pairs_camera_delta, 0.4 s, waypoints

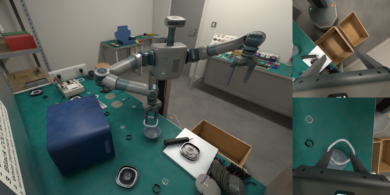R 34 172 1049, -3 82 58, 87 -26 42, 69. L 586 -102 929, -2 82 57, 97 -12 20, 128. Base. Camera 825, 2 -82 -57

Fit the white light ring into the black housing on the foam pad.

R: position x=+107 y=+51 z=-70 rotation rx=-0.6 ry=+9.3 rz=+6.0 grip=+3 | L: position x=+0 y=+0 z=+0 rotation rx=-0.1 ry=+0.0 rz=+0.0 | base forward=+0 left=+0 turn_left=+0.0
